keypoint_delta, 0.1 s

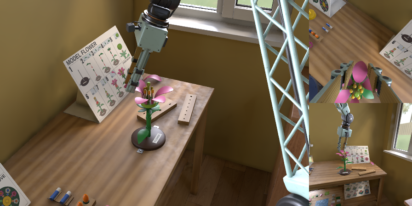R -77 669 1104, -34 94 -5, -14 0 99, 44. Base. Camera 943, 1 57 82, 100 -1 0

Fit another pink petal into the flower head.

R500503499499500509502500491 B500500500
